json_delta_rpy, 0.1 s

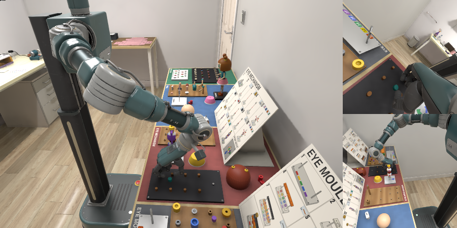R 403 -333 19, -1 0 -100, -98 -21 1, 16, tips 17 25 107, 17 69 108, 7 44 74, -10 40 66, -21 39 60. Base. Camera 473 -872 615, -8 85 -52, 100 8 -4

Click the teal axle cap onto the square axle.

{}
